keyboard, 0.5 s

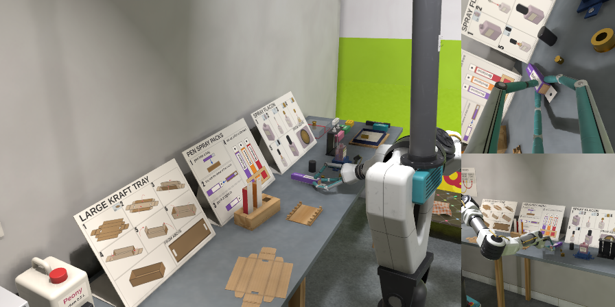R 317 790 1558, -66 42 63, 30 91 -29, 19, tips 0 -6 199, 19 11 199, -17 9 199. Base. Camera 1621, -2 39 92, 100 5 0

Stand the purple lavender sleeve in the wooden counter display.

> a47 r83 s51 k21 q3 l16 x15
